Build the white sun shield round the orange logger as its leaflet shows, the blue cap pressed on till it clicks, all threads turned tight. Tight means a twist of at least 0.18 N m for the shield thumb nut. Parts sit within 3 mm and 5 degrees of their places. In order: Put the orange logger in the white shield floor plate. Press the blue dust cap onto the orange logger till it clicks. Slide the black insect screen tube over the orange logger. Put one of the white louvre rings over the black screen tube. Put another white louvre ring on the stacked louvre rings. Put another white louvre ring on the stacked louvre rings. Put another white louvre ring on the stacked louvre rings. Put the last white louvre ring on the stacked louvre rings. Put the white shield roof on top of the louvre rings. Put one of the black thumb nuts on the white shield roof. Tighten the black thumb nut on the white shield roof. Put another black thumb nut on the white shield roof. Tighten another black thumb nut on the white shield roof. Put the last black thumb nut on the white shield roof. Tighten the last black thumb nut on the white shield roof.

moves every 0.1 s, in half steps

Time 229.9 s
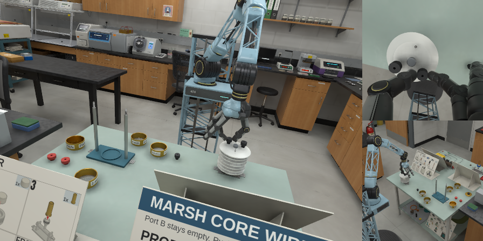C526 R567614457500600500401500512023t500476675i530608670m500522677r470600673e584473546

R502500501500474500500t500499500m500500499
R500500500500418500500t500499500m500500499
R500500500499400502500t500499500m500499500e466492499
R500500500499398502500t500499500
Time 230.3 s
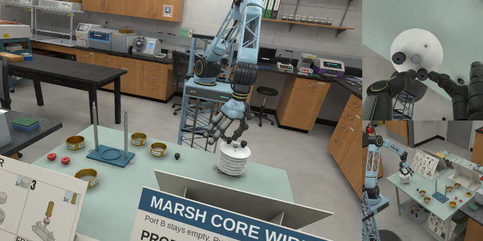C526 R567614457500600500409499459024t500475675i530608670m500523677r470602673e580472546

R502500501500398500500
R498498499500400500500
R498498499500400500500
R500498500500400500500t500499500i500512490m500501501r500521486
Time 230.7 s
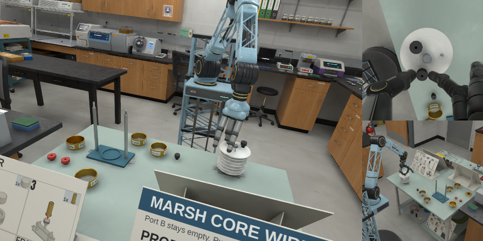C526 R567614457500600500458499409025t500474675i530609670m500522677r470603673e572470546

R500500500500400500500i500516487m500498501r500522484
R500500500500402500500t500503499i500513489m500496499r500517487
R500500500500450500500t500508498i500501499m500490496r500501500
R500500500500526500500t500512496i500492506m500485494r500492506
